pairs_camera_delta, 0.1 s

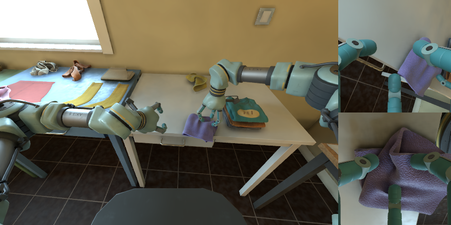R 193 33 647, 0 75 66, -56 55 -62, 44, tips 0 -30 147, 26 15 147, -26 15 147. L -46 28 567, 33 2 94, 28 -96 -7, 50, tips 0 33 146, 29 -16 147, -29 -17 147. Base. Head 0 41. Camera 1302, 0 -75 -66

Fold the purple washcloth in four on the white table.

R: position x=+0 y=+7 z=+6 rotation rx=+0.0 ry=+0.9 rz=+0.7 grip=+1 thumb thumb_x=+0 thumb_y=+0 thumb_z=+0 index index_x=+1 index_y=+0 index_z=+0 middle middle_x=+0 middle_y=+0 middle_z=+0 | L: grip=-1 thumb thumb_x=+0 thumb_y=+0 thumb_z=+1 index index_x=+0 index_y=+0 index_z=+0 middle middle_x=+0 middle_y=+0 middle_z=+0 | base forward=+0 left=+0 turn_left=+0.0 | head pan=+0.0 tilt=+0.1
